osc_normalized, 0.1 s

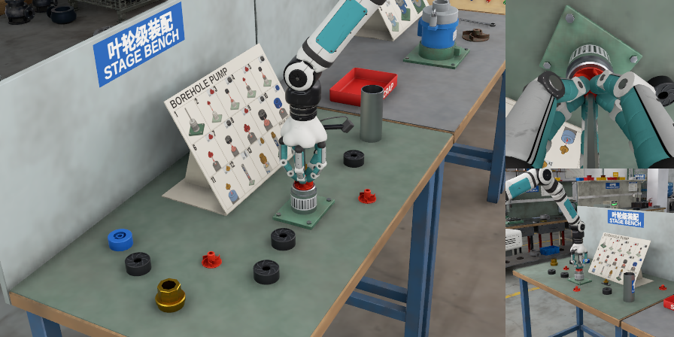R 665 -21 99, 0 0 -100, 57 82 1, 11, tips 0 -13 146, 12 -4 146, 9 11 147, -8 11 146, -12 -4 147. Base. Camera 298 1412 951, 28 -83 -49, -95 -30 -5

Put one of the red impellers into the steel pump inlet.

[-0.002, 0.001, 0.001, 0.000, 0.000, 0.000, 0.96, 0.000, -0.056, 0.034, 0.100, -0.038, 0.069, 0.063, 0.099, 0.074, -0.055, 0.062, 0.049, -0.086, -0.033, 0.055, 0.000, 0.000, 0.000]
